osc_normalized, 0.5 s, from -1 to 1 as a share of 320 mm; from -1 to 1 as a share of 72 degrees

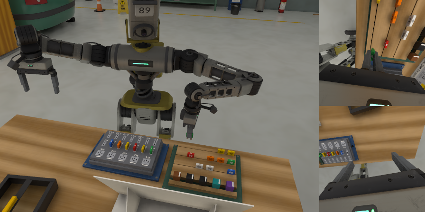R 400 -330 315, 0 0 -100, 0 -100 0, 110. L 326 248 99, 0 0 -100, 98 -18 0, 8. Base. Camera 1177 208 790, -83 -9 -55, -12 99 1

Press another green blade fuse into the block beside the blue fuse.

[0.000, 0.000, 0.000, 0.000, 0.000, 0.000, -1.00, 0.047, -0.370, 0.037, -0.001, -0.002, -0.384, 1.00, 0.000, 0.000, 0.000]
